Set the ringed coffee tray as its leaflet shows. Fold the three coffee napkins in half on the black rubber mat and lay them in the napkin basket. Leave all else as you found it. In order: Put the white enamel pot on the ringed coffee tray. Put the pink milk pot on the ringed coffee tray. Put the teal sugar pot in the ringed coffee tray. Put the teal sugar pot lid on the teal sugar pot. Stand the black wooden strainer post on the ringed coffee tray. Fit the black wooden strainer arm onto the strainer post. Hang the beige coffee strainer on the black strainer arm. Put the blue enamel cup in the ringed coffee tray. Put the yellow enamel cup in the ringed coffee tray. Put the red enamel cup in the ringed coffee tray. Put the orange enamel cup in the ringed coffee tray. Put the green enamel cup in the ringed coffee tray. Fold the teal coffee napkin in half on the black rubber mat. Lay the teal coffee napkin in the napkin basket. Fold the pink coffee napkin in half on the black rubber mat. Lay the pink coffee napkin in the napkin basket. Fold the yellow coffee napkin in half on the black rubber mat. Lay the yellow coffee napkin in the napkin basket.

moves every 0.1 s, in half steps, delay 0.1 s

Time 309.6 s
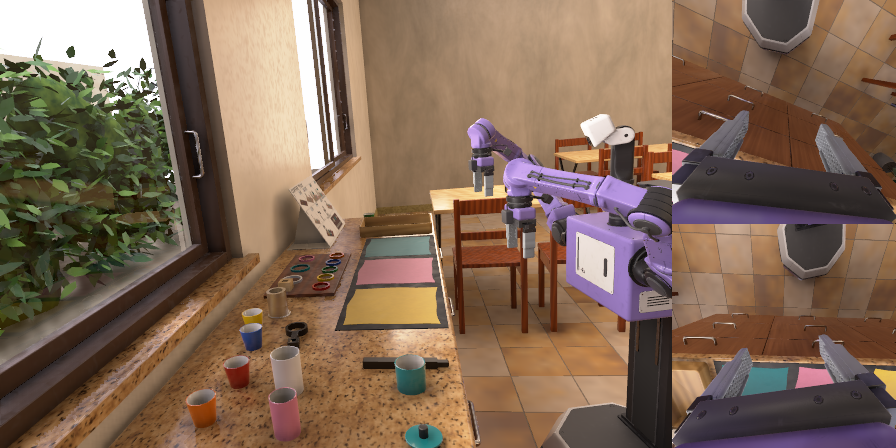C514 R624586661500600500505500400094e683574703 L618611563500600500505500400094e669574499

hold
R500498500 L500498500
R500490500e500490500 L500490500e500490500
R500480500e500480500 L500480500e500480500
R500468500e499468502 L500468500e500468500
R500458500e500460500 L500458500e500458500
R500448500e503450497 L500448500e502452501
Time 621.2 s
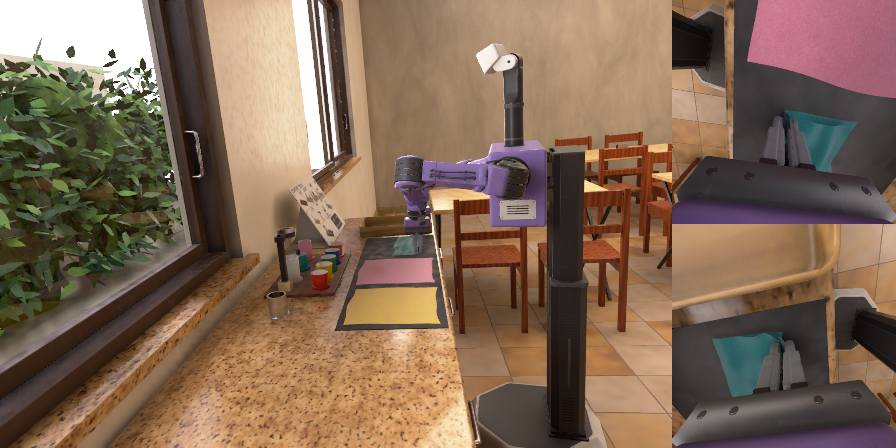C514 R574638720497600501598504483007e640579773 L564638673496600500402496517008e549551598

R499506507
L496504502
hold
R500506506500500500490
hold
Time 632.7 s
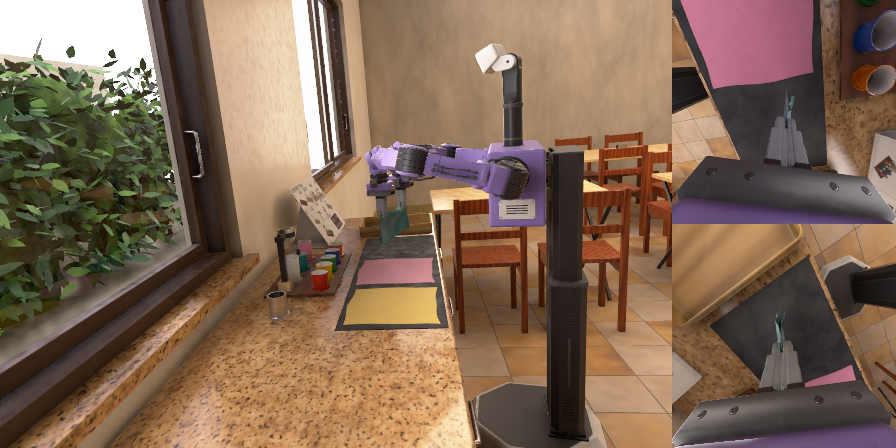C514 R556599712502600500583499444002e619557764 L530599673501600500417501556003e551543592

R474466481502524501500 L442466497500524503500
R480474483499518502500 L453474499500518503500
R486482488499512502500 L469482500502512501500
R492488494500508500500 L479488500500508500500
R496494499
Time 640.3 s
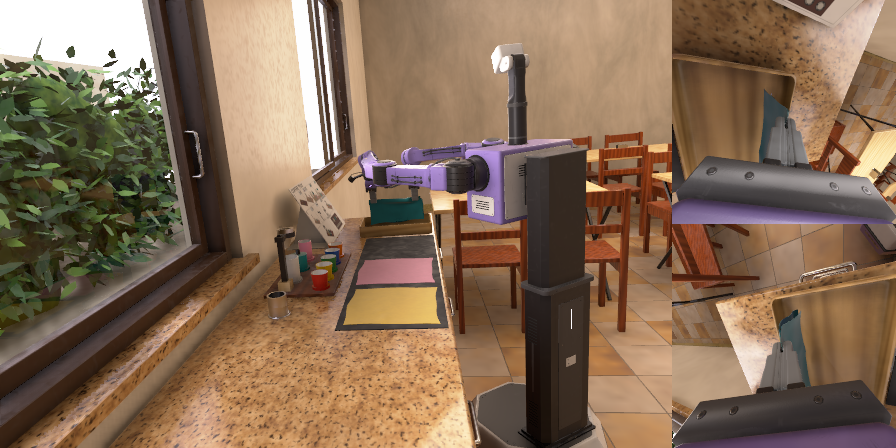C514 R581607776507592538484539409002e659556738 L534607784507592538516461591003e539561680

R499532486493500502500e503520505 L497534485493500502500
R498542477490500502500e503524505 L497542479490500502500
R496548473487500502500e505528504 L496546473487500502500
R496550468487500502500 L495550469487500502500
R494548464486500504500 L494550464485500503500
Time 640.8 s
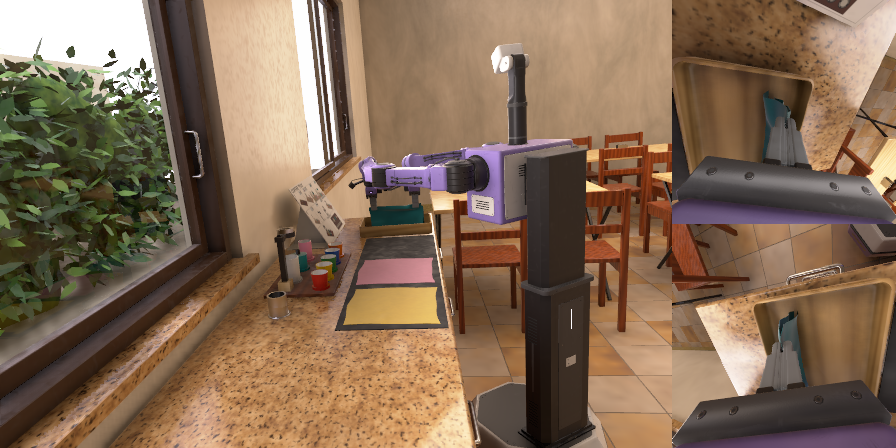C514 R580617770505595531483531406002e660561739 L533617779505595531516469594003e538564678

R494546461485500503500 L494548461485500503500e492518491
R494546461485500503500 L494546461485500503500e494522492
R493546459483500504500 L493546459485500503500
R493544459483500504500 L493544459485500503500
R493544459483500504500 L494544461483500504500
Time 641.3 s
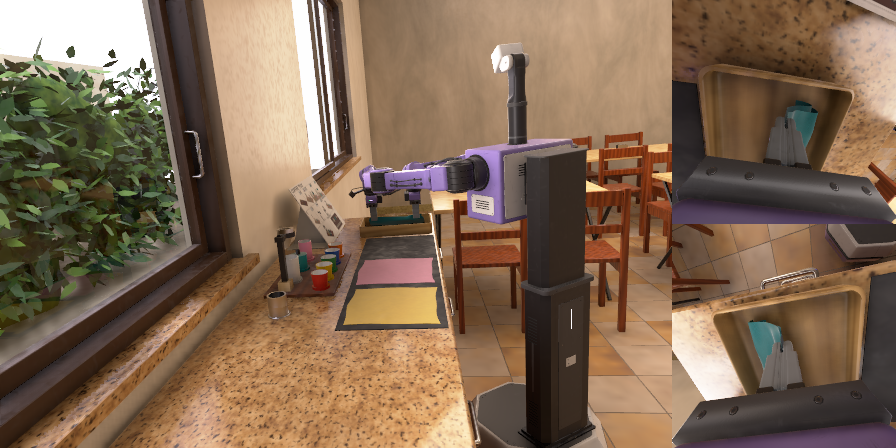C514 R579628761503598519483519403002e660566739 L531628770503598519517480597003e536567676

R494538464485500503500e500528497 L496538465485500503500
R495532469485500503500 L496532471485500503500
R497526476487500502500 L497524476487500502500
R497516485490500502500 L496516483490500502500
R499510489 L498510490
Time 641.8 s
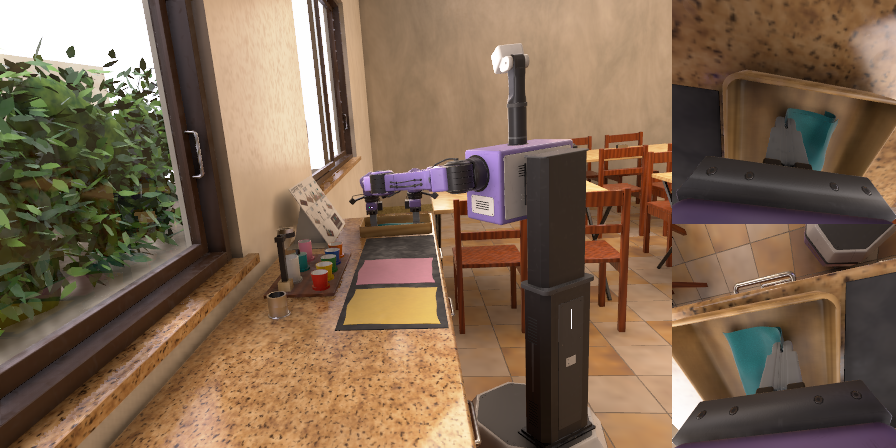C514 R577635755501600509483509402002e660571738 L530635764501600509517491598003e536569675

R500506494 L500506494497500500500
hold
hold
hold
R500498497497500500500 L500498497497500500500
R500496494 L498496493
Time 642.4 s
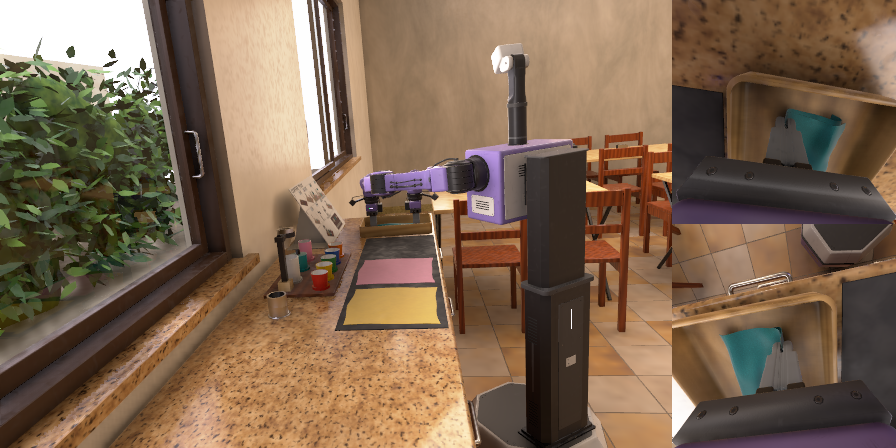C514 R577635754501600507483507402002e659571738 L530636763501600507517493598003e536569676

R499496486496500499500 L499496486494502500500
R498496480494500500500 L497496479494502500500
R495498475492500501500 L495498475493500502500
R495500475492500501500 L494500474493500502500
R497504476 L497504476492500501500
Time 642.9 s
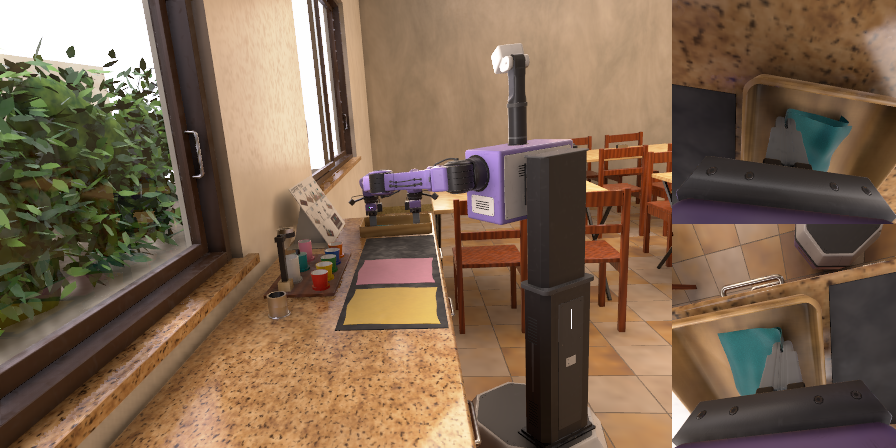C514 R576635750500600502483502402002e659571738 L529635758500600503518497598003e535568674

R497506482494500500500 L496504480
R499506486 L498504487
L499502492497500500500
R500500494 L501502496
hold
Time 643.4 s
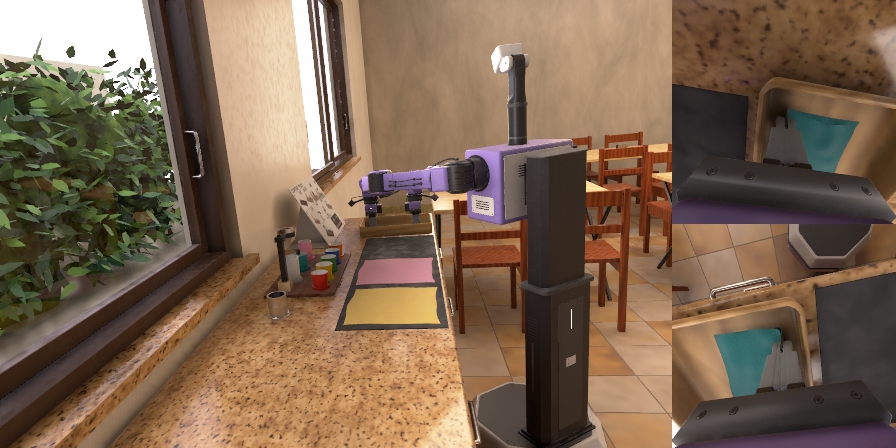C514 R576636747500600500483500402002e659572738 L529636755500600500518500598003e534568673

hold
hold
R502500504 L502500504
R502500510500500500516 L501500508500500500516
R502500513 L502500510
R502500510 L502498510
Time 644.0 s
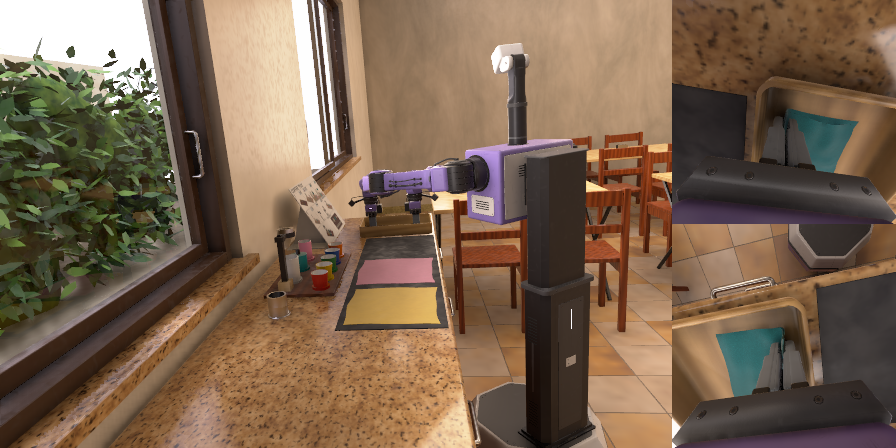C514 R576636748500600500483500402018e659572738 L529636756500600499518501598019e535568674

R500494506 L502494507
R502486501e506500502 L500486503
R500470500e503494503 L500472500
R501458498 L501456498
R503440500500498500500 L504438495502498501500
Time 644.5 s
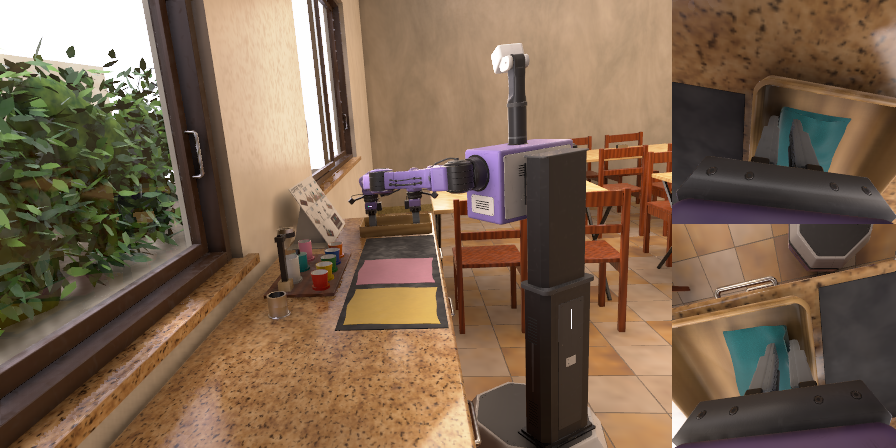C514 R576631749500600500483500402018e659570738 L529632757500600499518501598019e535566674

R510432498500494500540 L510430488502492501540e486474480
R526442494500482500540 L530440465502482501540
R543460490500470500540 L548460441500470500540
R556482487500462500512e556500540 L559482424498462499515
R560494488500460500500e560508538 L565494418498460499500
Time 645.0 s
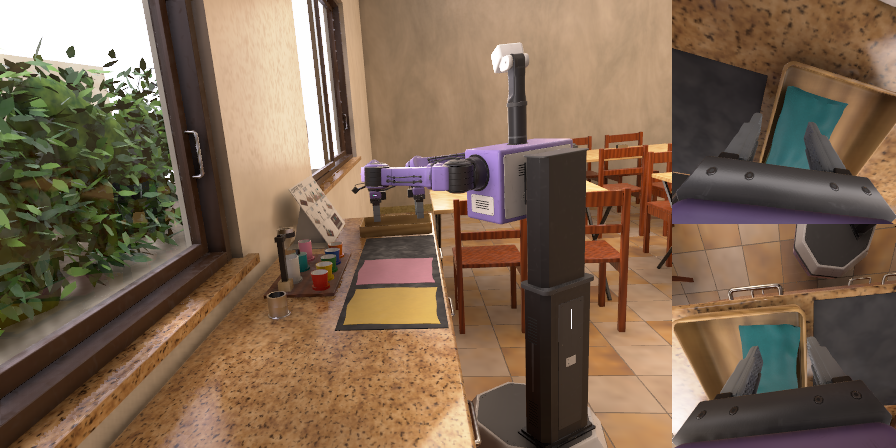C514 R583620747500600500498500400066e667564744 L536620748499600501502499600066e529560664

R561502487500460500500e558512534 L567502418498458499500
R559502487498460499500e558514528 L567504418498460499500
R556504487498462499500 L563504423498462499500
R550506488498464499500 L557504427498464499500
R542504491498470499500 L548502441498470499500
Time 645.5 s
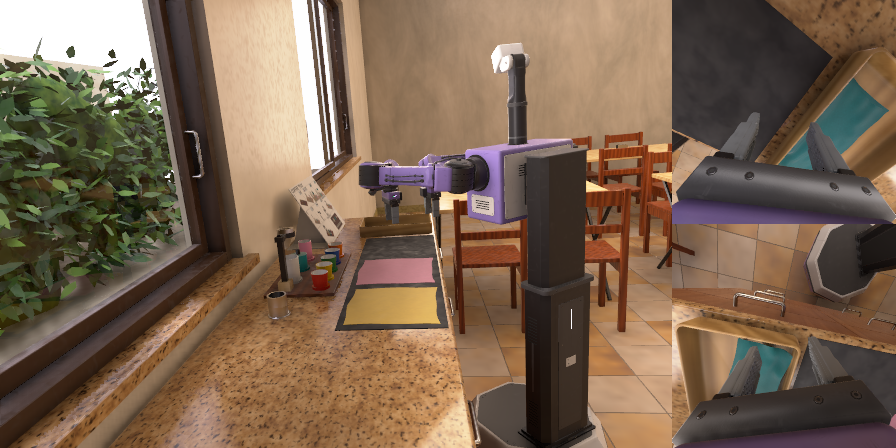C514 R596620744499600500529501404066e680567751 L551620731499600501471498596066e524557651

R533502492498476499500 L537504453497476497500
R524502494498484499500 L527504468497484497500
R515502497500490500500 L517502480498490499500
L509500489
R503500500
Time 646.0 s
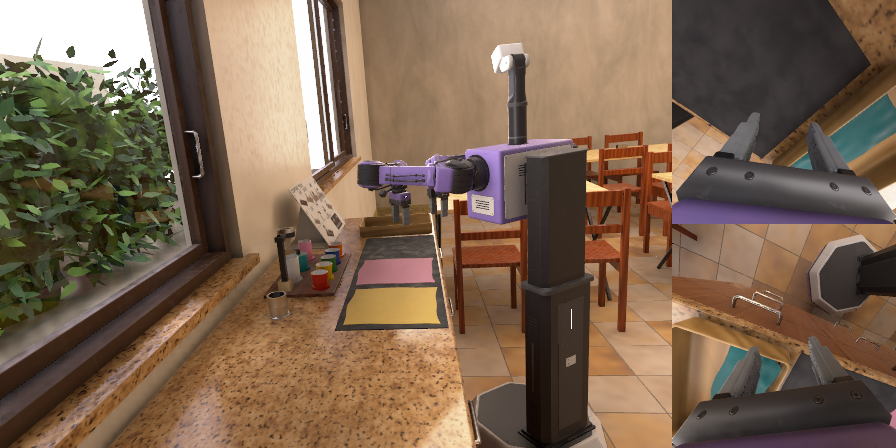C514 R601621743499600500541500409066e685568753 L556621723499600501459499591066e523556647

hold
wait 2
B500500502
B500500509
B500500519
B500500530
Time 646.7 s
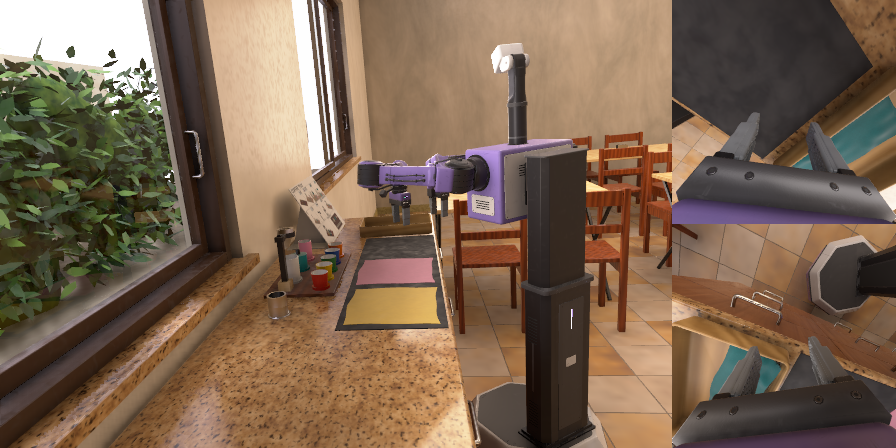C514 R599621742499600500542500409066e682568753 L556621722499600500458500591066e523556643

R497500497 L497500497500498500500 B500500539
B500500548
B500500555
R498500499500498500500 L500500497 B500500562
B500500568
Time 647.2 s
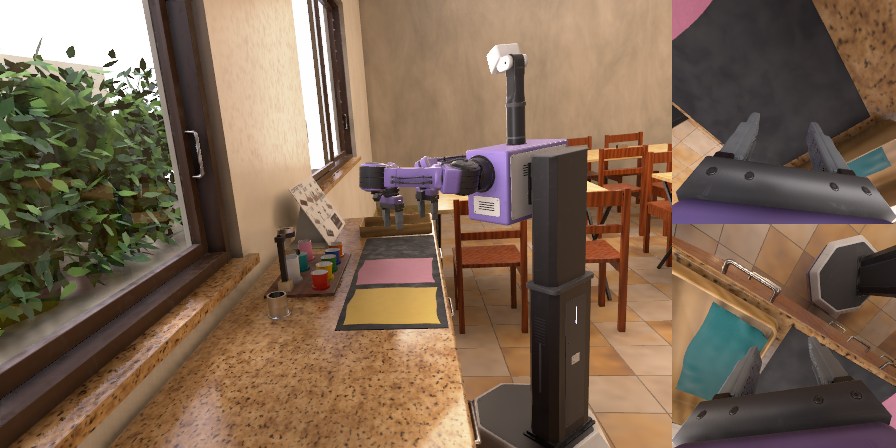C514 R583621731499600500557500418066e661568756 L543621703499600500442500582066e526556618

B500500573
B500500577
B500500580
R501498498 B500500581
B500500580
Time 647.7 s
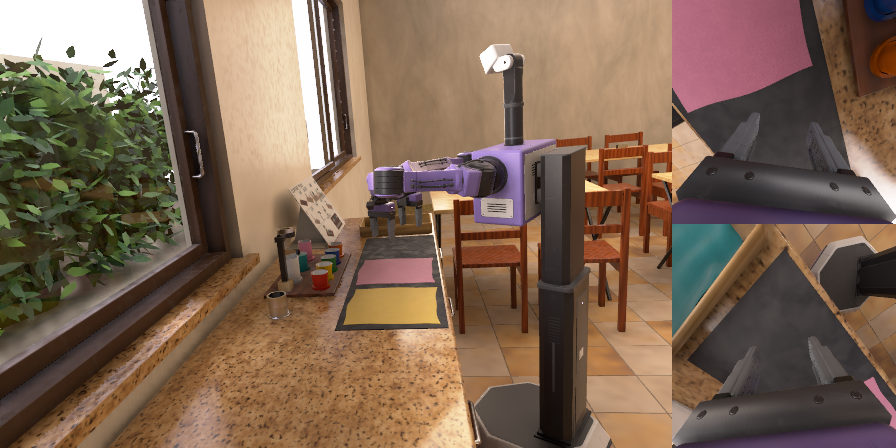C514 R561621706500600499578500438066e627568751 L530621668499600500422500562066e538556581

B500500579
B500500577
B500500573
B500500568
B500500562
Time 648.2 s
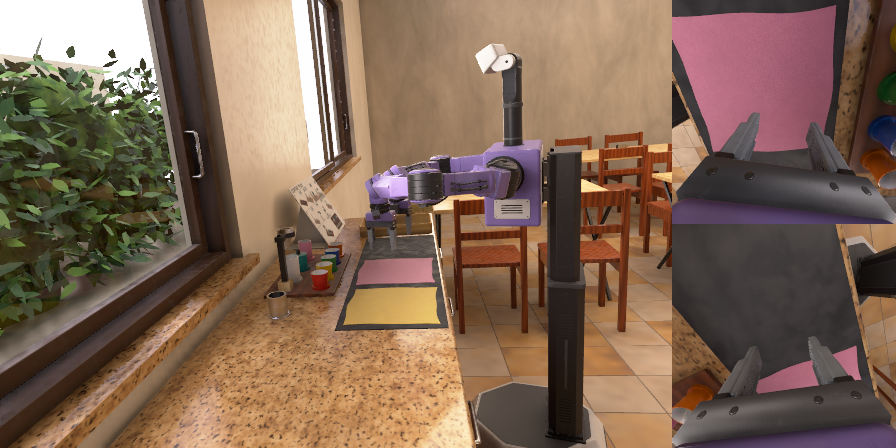C514 R546621675500600500593500463066e598568739 L528621630499600500407500537066e560556550

B500500554
R500500503 B500500546
B500500537
L500500503 B500500528
B500500518
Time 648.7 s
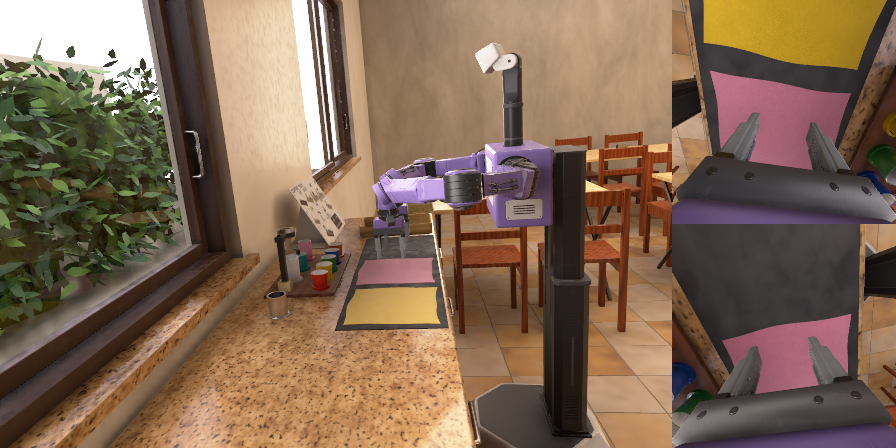C514 R542621655500600500598500480066e583568728 L533621607499600500402500520066e576556535

R500500503 B500500509
R502500504500502500500 L499500504
hold
hold
hold
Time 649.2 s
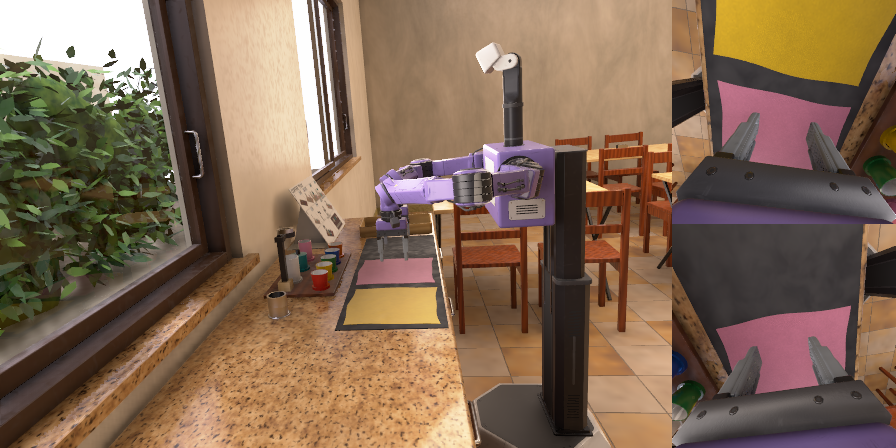C514 R542621653500600500598500482066e582568727 L533621605500600500402500518066e578556534

hold
R500506500 L500506500
R500514500 L500514500
R499530502 L500530500
R499542502 L499542502
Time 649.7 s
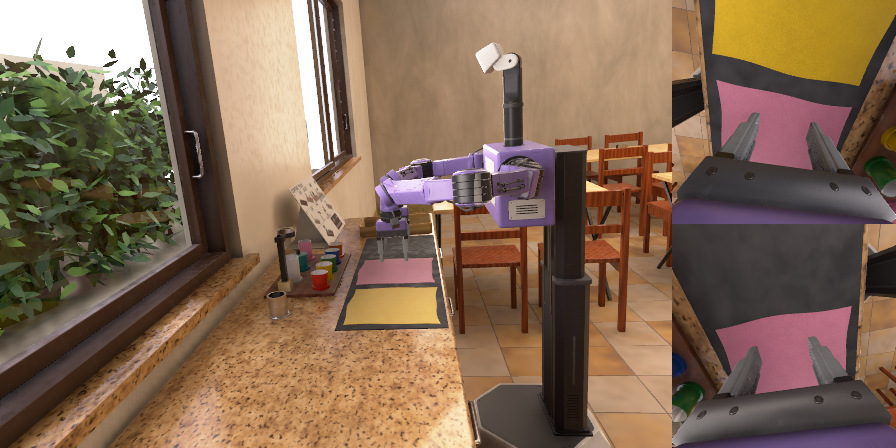C514 R542623653500600500598500482066e582569727 L533623605500600500402500518066e577557534

R499554502500498500500e504534501 L499552502
R500556503e504538498 L499556502
R500550503 L500550500
R499540502 L502540501
R499530502 L502528501
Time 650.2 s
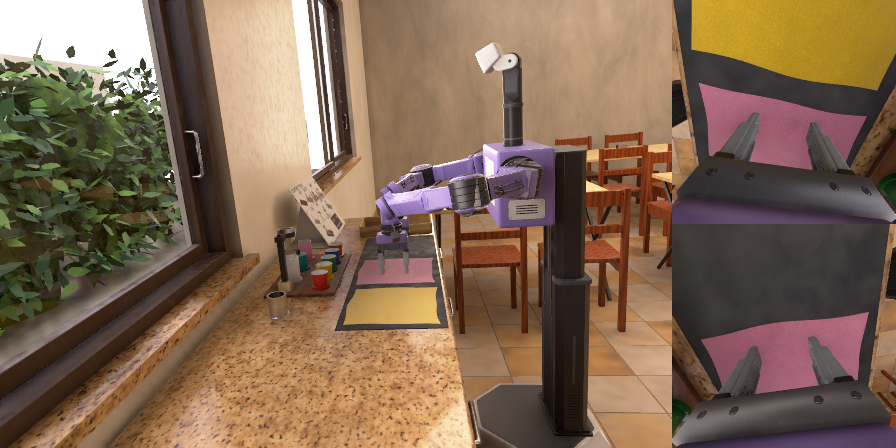C514 R542634653500600500598500482066e583576727 L533634605500600499402500518066e576560536

R500518500 L502518501
L500508500
hold
L500500500501498498500
hold
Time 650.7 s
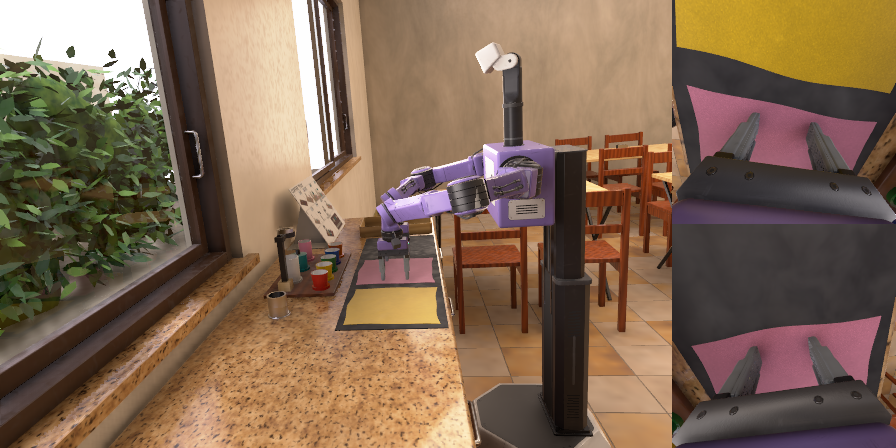C514 R542637653500600500598500483066e583577726 L533637605500600500402500518066e575561536

hold
R500502500
R500506500 L500506500
R500512500 L500510500
R500512500 L500512500
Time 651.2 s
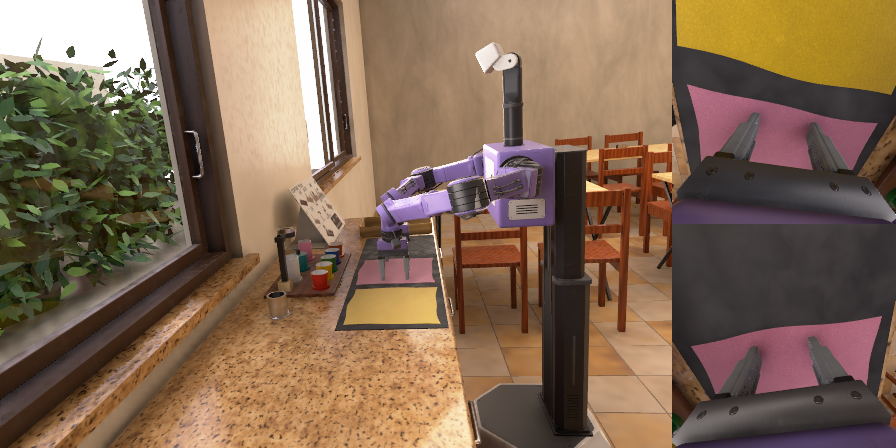C514 R542638653500600500598500483066e583577726 L533638605500600500401500517066e575561536

R500510500 L500510500
R499510502 L500510500
hold
R499508502
L500508500
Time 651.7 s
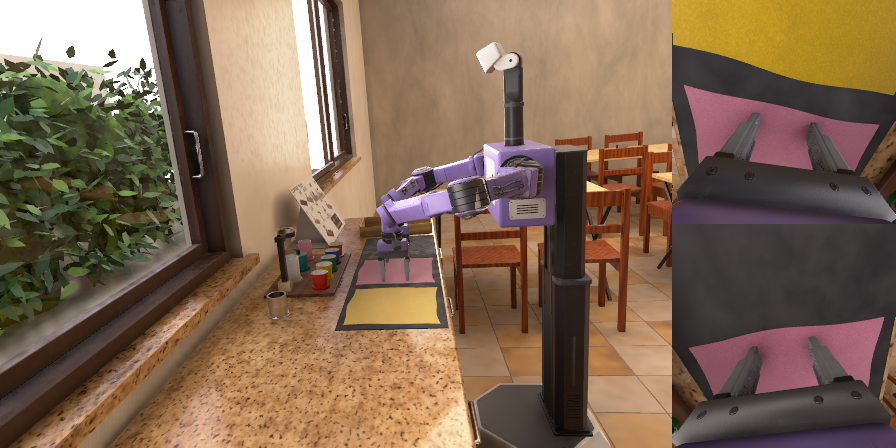C514 R542638653500600500598500483066e583577726 L533639605500600500401500517066e575561536

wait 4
R500506500500500500493 L500506500500500500493
hold
hold
R499508502
R499508502500500500495 L500508500501500498494
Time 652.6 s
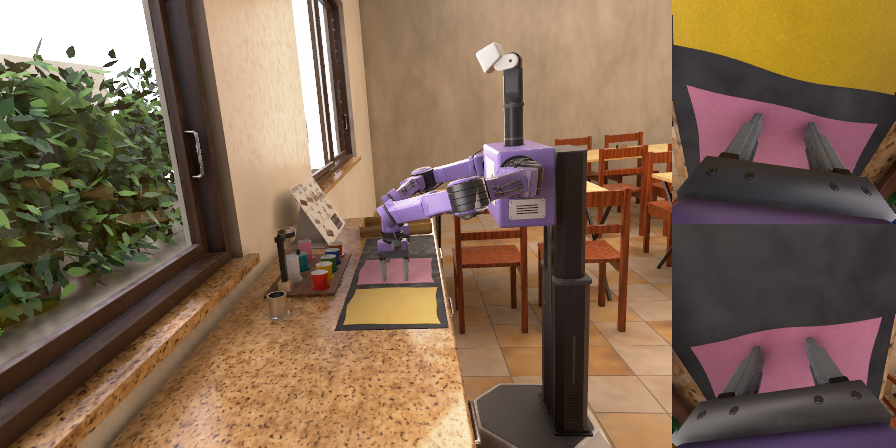C514 R542638653500600500598500483060e583577726 L533639605500600500401500517060e575561536

hold
hold
L500506500500500500500
R499506502500500500493 L500508500500500500494
hold
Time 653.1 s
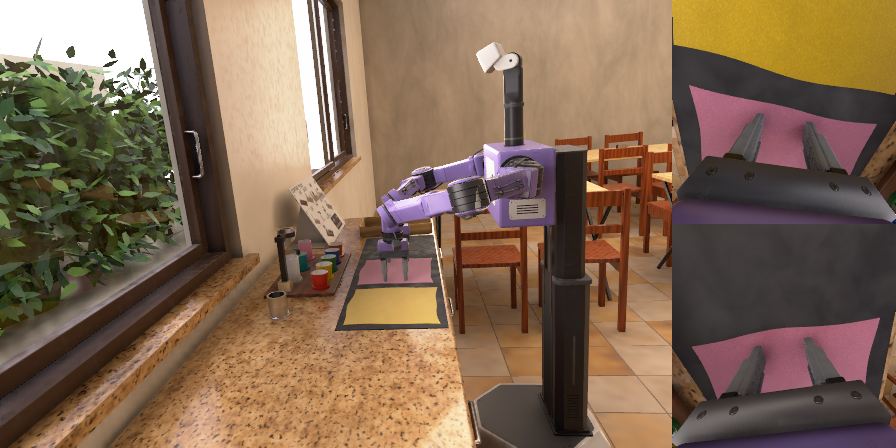C514 R542638653500600500598500482049e583577726 L534639605500600500401500517049e575561536

hold
R496508502
R496508502500500500494 L498506499500500500494
hold
L497508500
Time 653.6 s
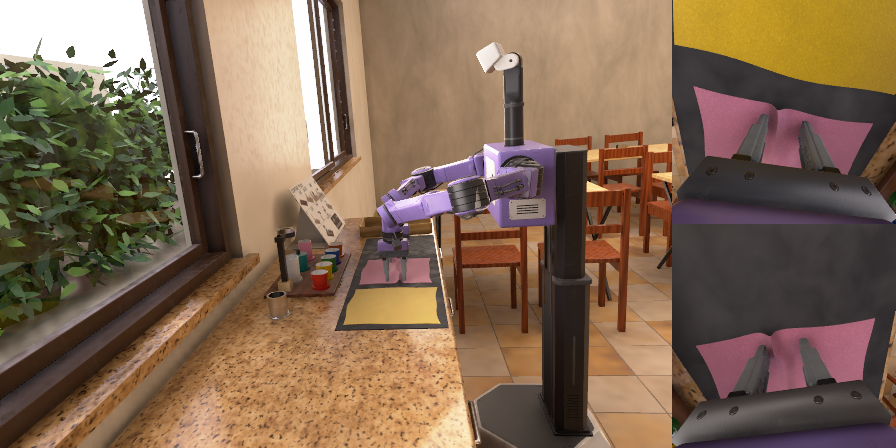C514 R542638653500600500598500482043e583577726 L534639605500600500401500517044e575561536

hold
R497508500500500500494 L497508500501500498494
hold
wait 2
R496508502500500500493 L498508499500500500494
hold
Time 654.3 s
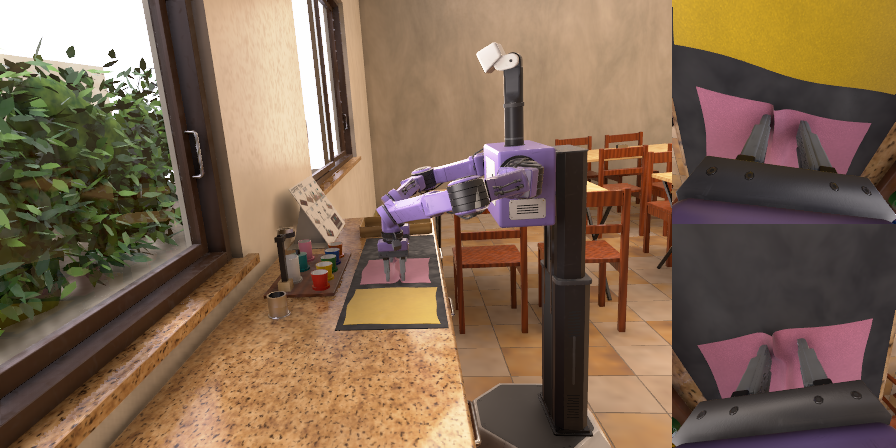C514 R542638653500600500598500482032e583577726 L533639605500600500401500517033e575561536

hold
hold
R497506503500500500494 L498508499500500500494
hold
R496508502
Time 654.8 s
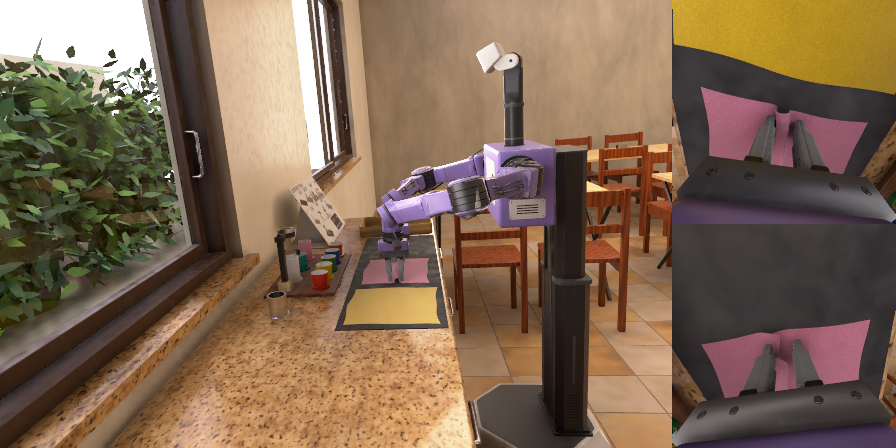C514 R542638653500600500598500482027e583577726 L534639605500600500401500517027e575561536

hold
R499508502500500500494 L498508499501500498493
hold
hold
hold
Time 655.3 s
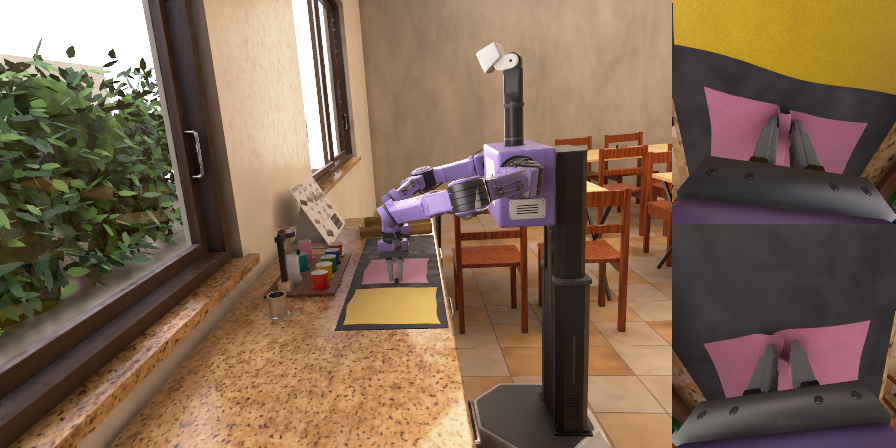C514 R542638653500600500598500482021e583577726 L534639605500600500401500517021e575561536

R496508502500498500494 L498510499500500500495
hold
L498508499
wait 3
R497502500
hold
hold
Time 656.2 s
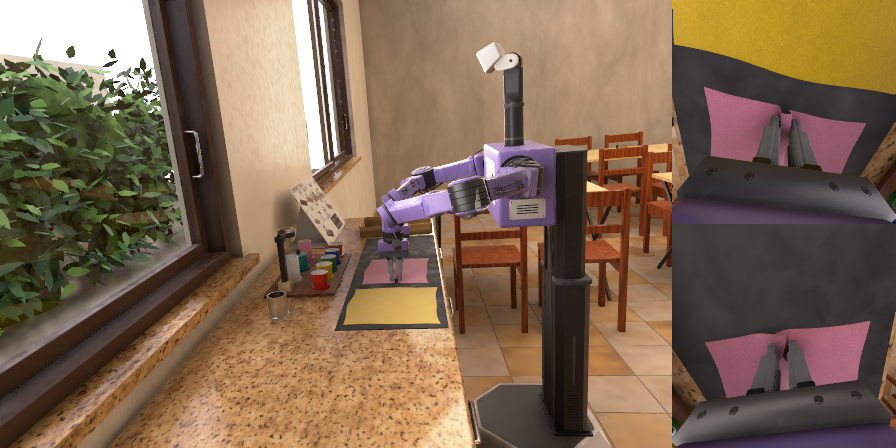C514 R542638653500600500599500483015e583577726 L534639605500600500401500517017e575561536

hold
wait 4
R498502499500500500513 L498508499500500500492
R498502499500500500525 L498506499500500500492
L498506499500500500494
L498506499500500500494
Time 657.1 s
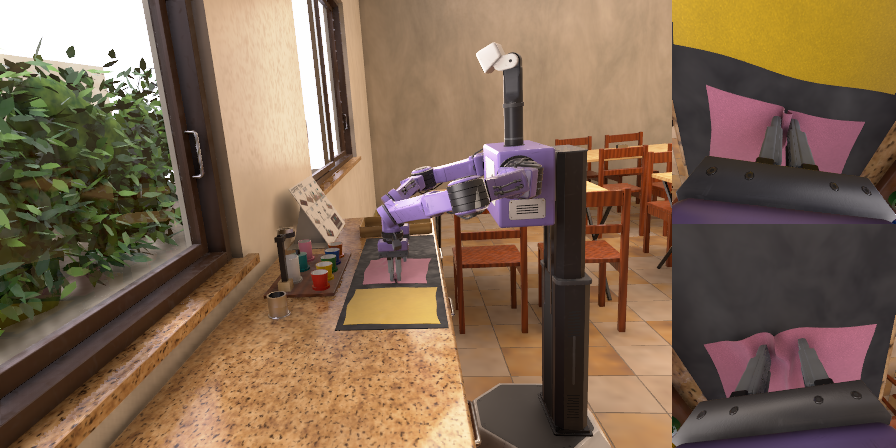C514 R542638653500600500599500483040e583577726 L533639605500600500401500517012e575561536

L498506499500500500495
L500506497500500500495
L500506497500500500495
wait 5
R497506500
R499508502
hold
R498508499500500500493
hold
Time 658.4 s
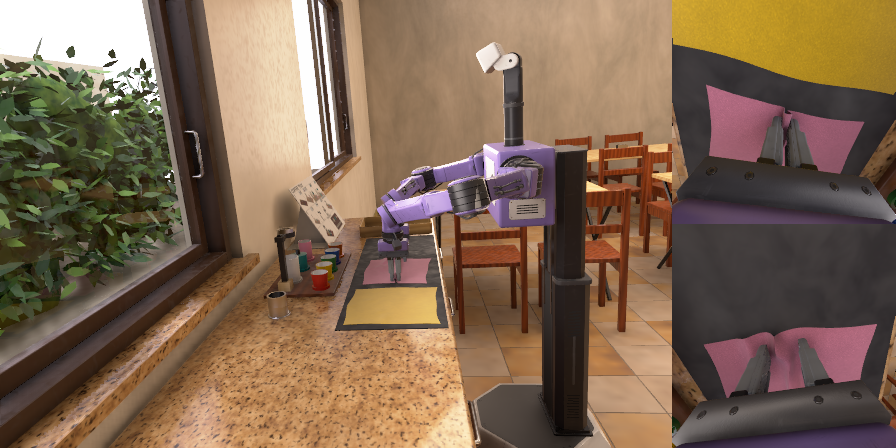C514 R542638653500600500599500483038e583577726 L533639605499600500401499517011e575561536

R497508500
hold
R497508500500502500493
hold
hold
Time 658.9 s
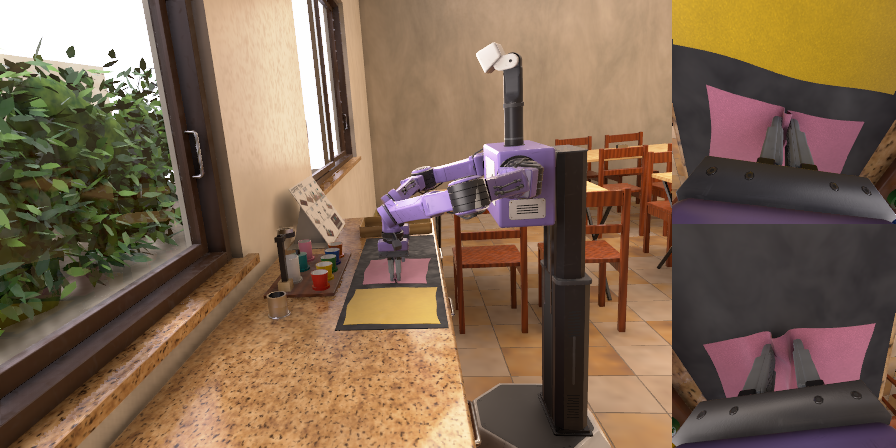C514 R542638653500600500598500483028e583577726 L533639605499600500401499517011e575561536

hold
R497506500500500500493
hold
R497508500
hold
R499508502500500500494
hold
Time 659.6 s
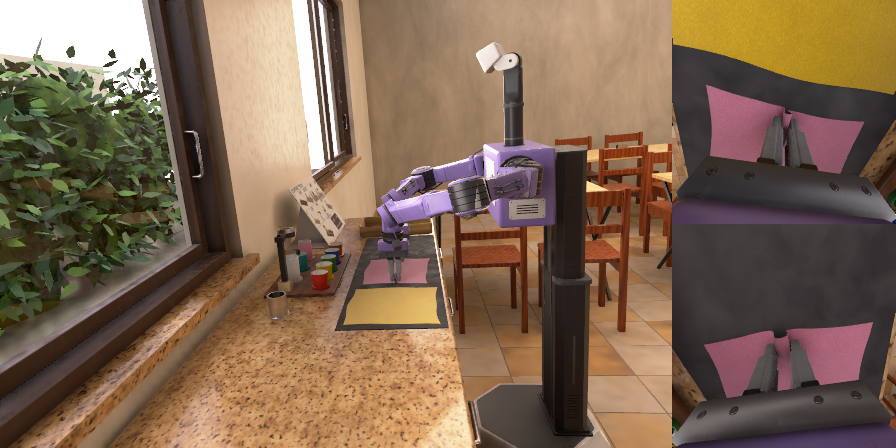C514 R542638653500600500598500483016e583576726 L533639605499600500401499517011e575561536

hold
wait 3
R497506500500500500492
R497506500500500500492
R499506502500500500492
R499506502500500500494
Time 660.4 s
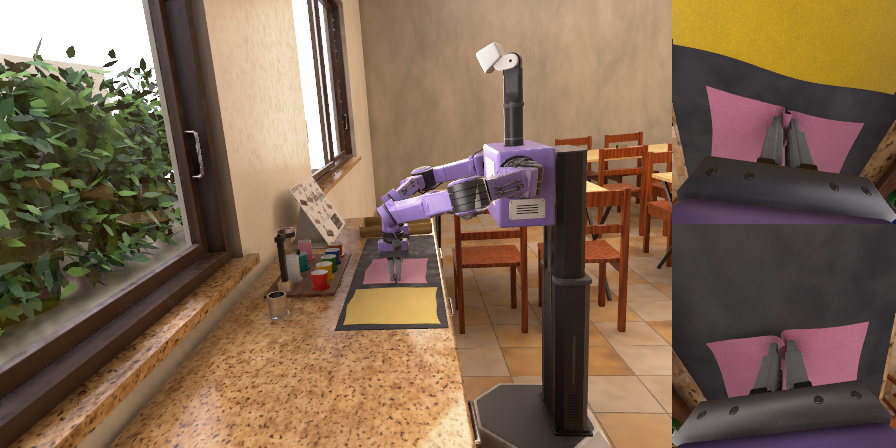C514 R542638653500600500598500483011e583576726 L533639605499600500401499517011e575561536

R499506502500500500494
R499506502500500500495
R499506502500500500495
R499506502501500498495
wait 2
R499500502 L498500499
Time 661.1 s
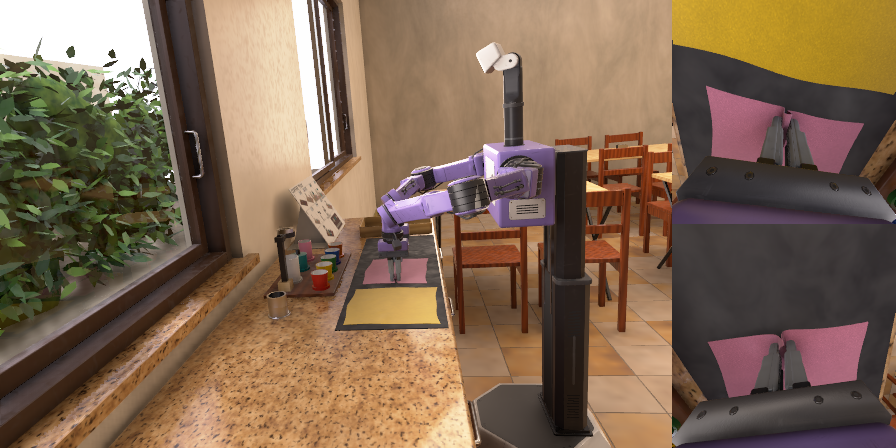C514 R542638653500600500598500483010e583576726 L533639605499600500401499517011e575561536

R497492500 L498492499
R496474502 L498478499500500497500
R494456500 L497458500
R494440500e497472503 L493440502
R492434501 L492432503498502499500
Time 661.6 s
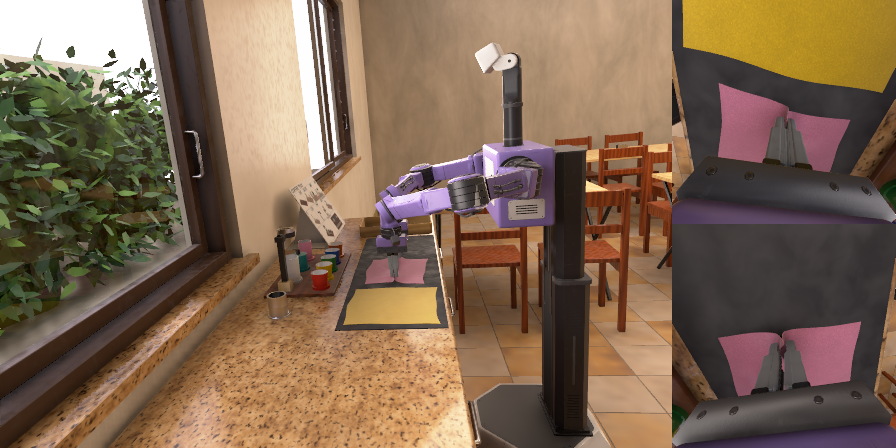C514 R541632653500600500598500483009e582572726 L533632605500600500401500517003e576558536

R485432503502498501500 L483430504
R475432505 L475432505
R468434507e495466488 L466436505e491480513
R464438506e495472485 L464438506
R462444507e494474482 L462444507e492486512
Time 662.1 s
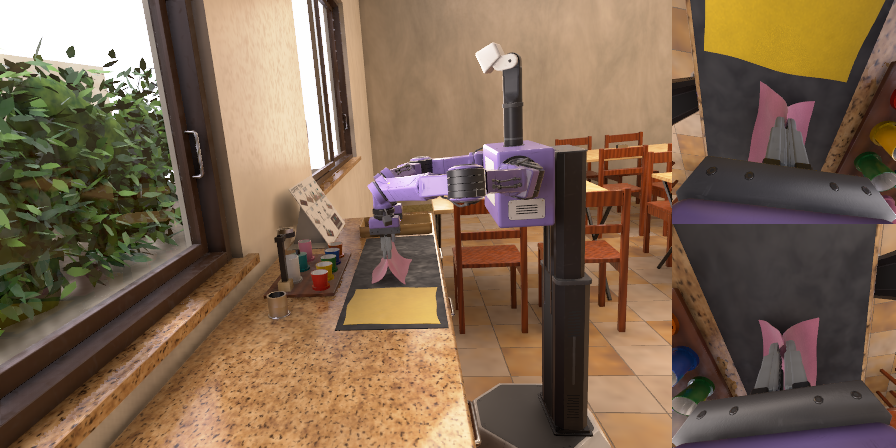C514 R535616654500600501599500483009e581564724 L527617606501600500402501518003e574553538

R464450506e496474480 L464450509e486482522
R469458505e497478485 L468460507
R475468505e496482483 L475466505
R482478503e499492492 L483478504
R489486504 L489484501
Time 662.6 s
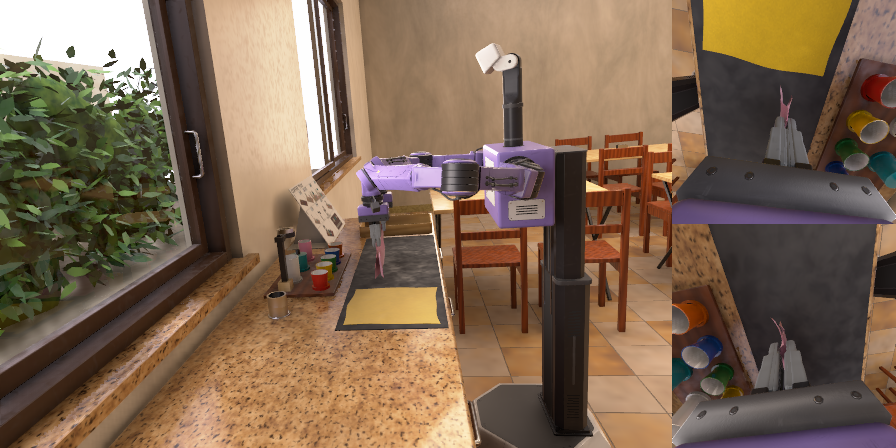C514 R528607655500600501599500484009e580560721 L520607608501600500402501518003e572550542

R496492502
hold
hold
hold
hold
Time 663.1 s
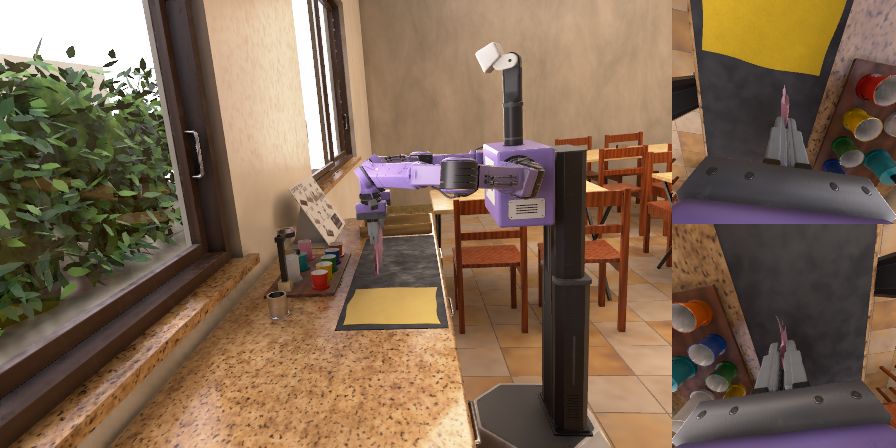C514 R528606655500600501599500483009e580559720 L519607608501600500402501518003e572549543

R500500500
hold
hold
hold
hold
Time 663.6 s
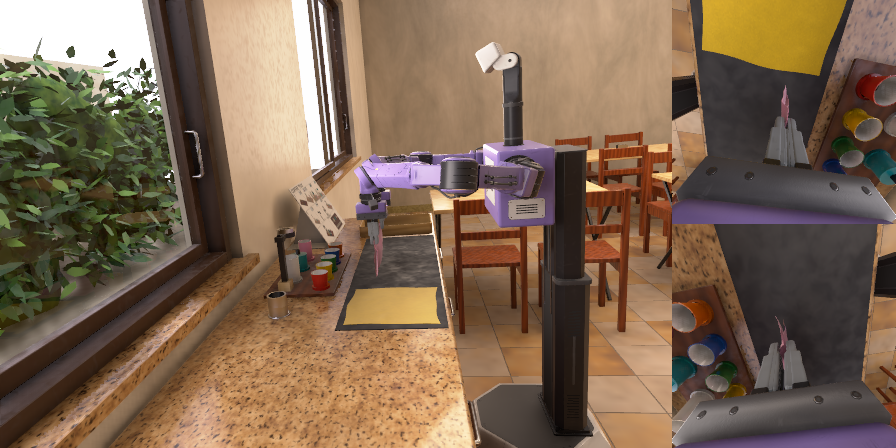C514 R528606655500600501599500483009e580559720 L519607608501600500402501518003e572549543

hold
hold
R503504500 L503502500
R508508499 L508508499
R515518497 L515516497
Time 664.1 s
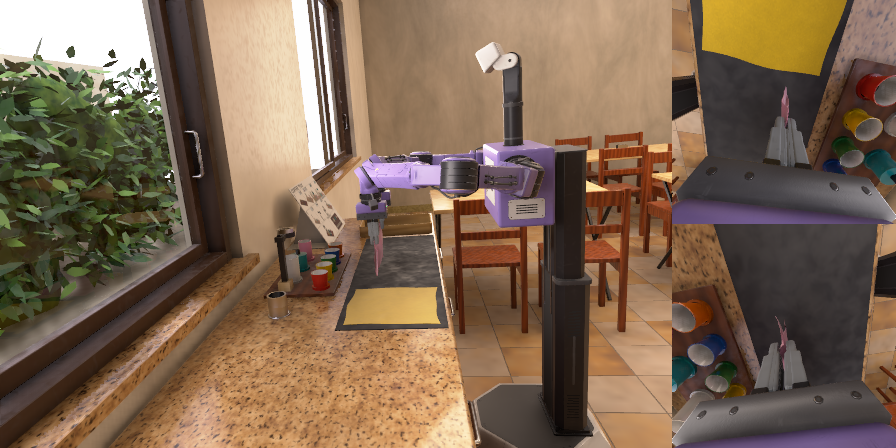C514 R528607655500600501599500483009e580560721 L520607608501600500402501518003e572549542

R525526495498502499500 L524524497
R531534495 L531532495
R536538494 L538538493502498501500
R541542493 L541542493
R543542492e504524517 L543542492e513510485
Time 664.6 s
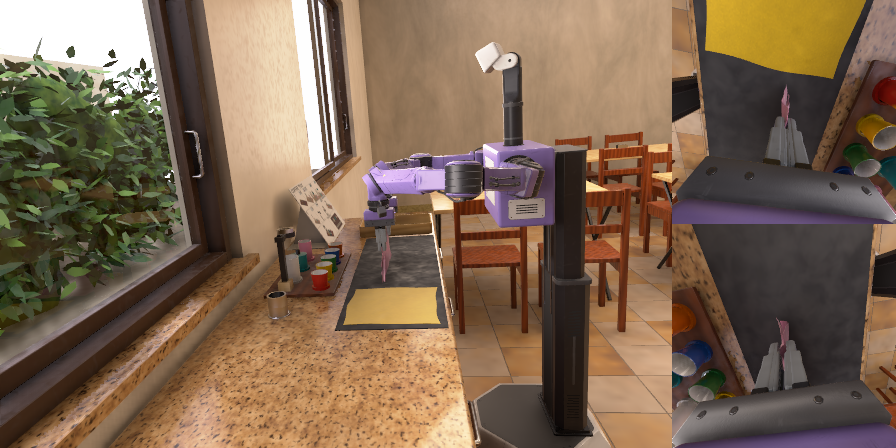C514 R535615654500600500598500483009e581562724 L527615606500600500401500517003e575552538

R543542492e505526515 L545542494e517522477
R545542494e505528515 L545542494
R543540492 L543540492
R545540491 L543540492
R545540491 L545540491
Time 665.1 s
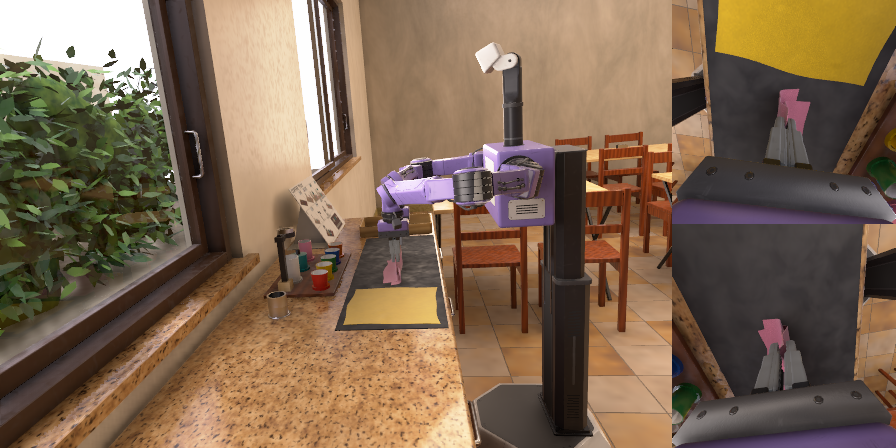C514 R545624652500600500598500483009e582568727 L537624605500600500401500517003e579556533

R545540494 L546540492
R545538494e505522510 L546538492
R546536492e505524507 L546536492
R546532492 L542532494
R541526493 L541528493
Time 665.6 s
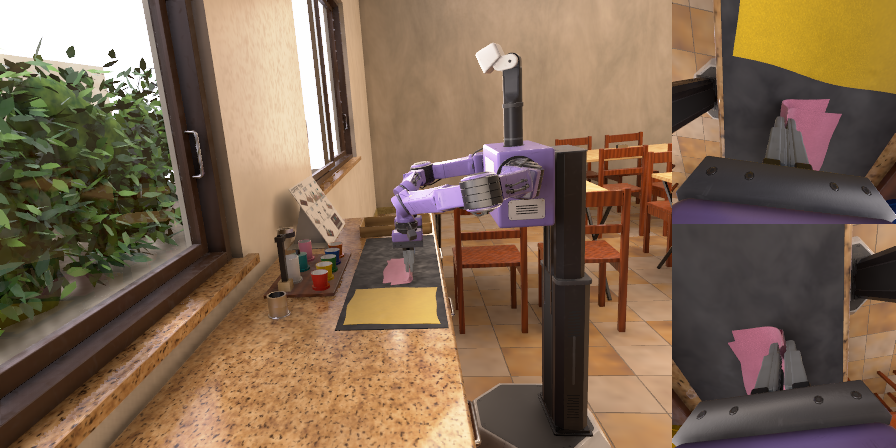C514 R556633650500600500598500483009e583572729 L547633603500600500401500517003e583559529

R534520495 L534522495
R528516495 L528516495
R520512498 L520510496
R511508499 L514508499
R506504500
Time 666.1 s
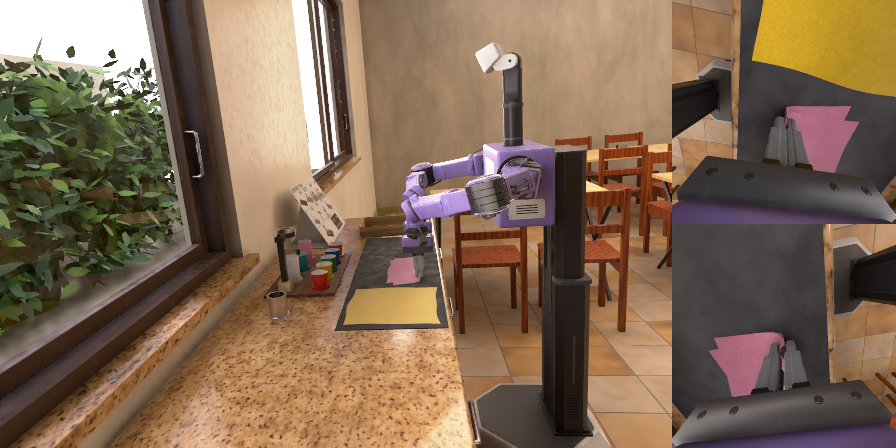C514 R561636650500600500598500483009e584573730 L553636602500600500401500517004e585560527

hold
hold
hold
R504498498500500500514 L504500498500500500516
R508498499500500500533 L510500498500500500540
R513498498 L513500498500500500534
